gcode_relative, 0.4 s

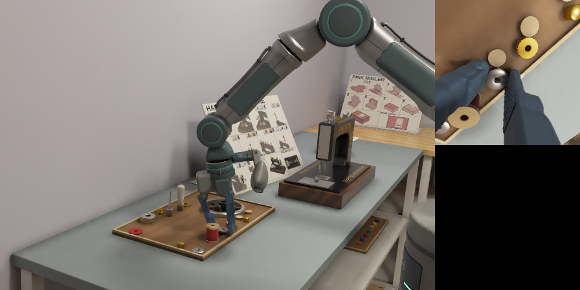R 586 -60 28, -19 -2 -98, -97 -13 19, 25. Base. Camera 498 1157 521, 10 -97 -23, -99 -11 5

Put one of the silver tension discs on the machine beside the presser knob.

G91 G1 X-1.9 Y-2.6 Z48.3 A0.0 B0.0 C-0.5 S22.0
